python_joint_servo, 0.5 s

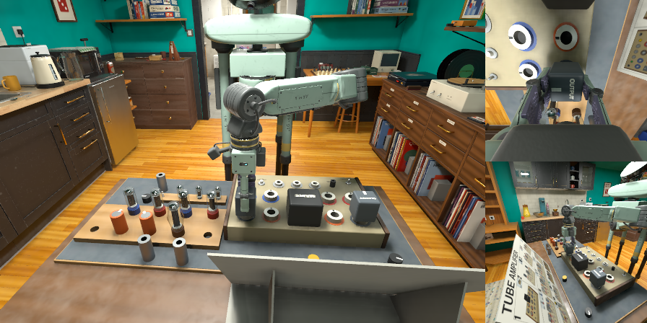R joints -53 107 82 109 71 92 35, 681 -33 123, 0 0 -100, 100 -5 0, 49. Torso joints 619. Base. Camera 1203 -14 514, -88 -4 -48, -4 100 -2
arm.servo_j([-0.923, 1.866, 1.431, 1.904, 1.245, 1.604, 0.610])
arm.gripper.move(0.049)
torso.move(0.619)
base.move(0.000, 0.000, 0.000)

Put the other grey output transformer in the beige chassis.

arm.servo_j([-0.921, 1.853, 1.451, 1.910, 1.262, 1.589, 0.608])
arm.gripper.move(0.040)
